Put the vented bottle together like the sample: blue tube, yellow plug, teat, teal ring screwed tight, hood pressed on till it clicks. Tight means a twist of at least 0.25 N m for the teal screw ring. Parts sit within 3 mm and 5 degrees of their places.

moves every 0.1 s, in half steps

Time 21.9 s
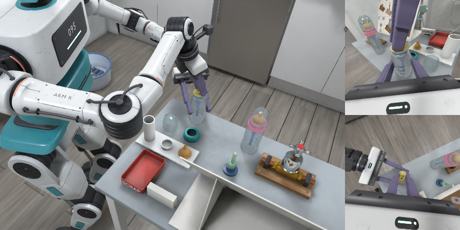C546 R526662435532593515543500410023e474613357 L526682428521544413403500476057e457654539

R500500500500500500527
hold
hold
hold
hold
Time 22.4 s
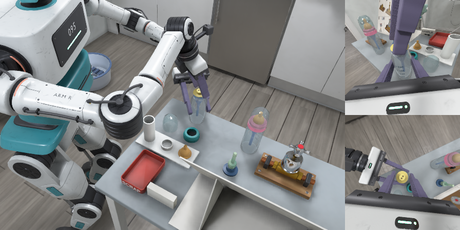C546 R526662435532593515543500410050e474613357 L526682428521544413403500476057e457654539

hold
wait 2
R499474493
R495450482500504500500
R486454452501508498500
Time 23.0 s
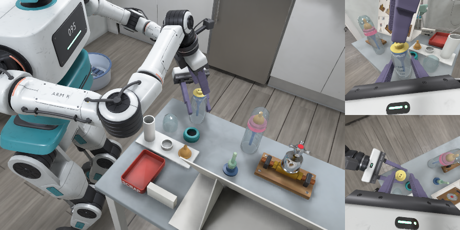C546 R525656432533593515542500409050e473610356 L526682428521544413403500476057e457654539

R477472422501512498500
R475488406501514498500
R474498404501514498500
R473512406501514498500
